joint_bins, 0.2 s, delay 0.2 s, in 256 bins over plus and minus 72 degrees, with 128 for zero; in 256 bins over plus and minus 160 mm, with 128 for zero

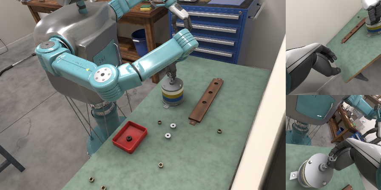R joints 94 19 -73 72 115 -91 -72, 501 -43 104, 0 1 -100, -60 80 1, 16, tips 15 31 124, 24 61 125, 6 61 125. L joints 119 66 -91 129 78 -74 52, 470 231 169, 0 0 -100, -97 25 0, 30, tips 15 -24 125, 23 -70 126, 6 -69 125. Torso joints 235. Base. Camera 722 -700 606, -38 66 -65, 91 39 -14

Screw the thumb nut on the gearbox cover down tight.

129 142 124 152 117 154 171 2 128 128 128 128 128 128 128 128 128 128 128 128 128 128 128 128 81 128 128 128 128 128 128 128 128 128 127 128 128 128
